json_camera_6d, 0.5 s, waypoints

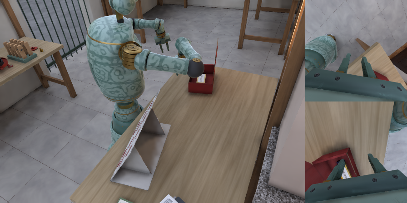R 200 -178 1485, 10 76 64, -94 -15 31, 70. L 96 -391 1747, 26 71 66, 96 -27 -9, 34. Base. Camera 978, -10 -76 -64
{"right": {"position": [0.200, -0.178, 1.485], "rotation": [-0.331, 0.632, -0.701, -0.939, -0.145, 0.312], "gripper": 0.070}, "left": {"position": [0.096, -0.391, 1.747], "rotation": [-0.118, -0.651, 0.750, 0.958, -0.274, -0.087], "gripper": 0.034}, "base": [0.000, 0.000, 0.000]}

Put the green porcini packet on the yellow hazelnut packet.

{"right": {"position": [0.200, -0.177, 1.485], "rotation": [-0.331, 0.634, -0.699, -0.939, -0.146, 0.312], "gripper": 0.070}, "left": {"position": [0.096, -0.391, 1.747], "rotation": [-0.109, -0.656, 0.747, 0.958, -0.269, -0.096], "gripper": 0.034}, "base": [0.011, 0.006, -0.256]}
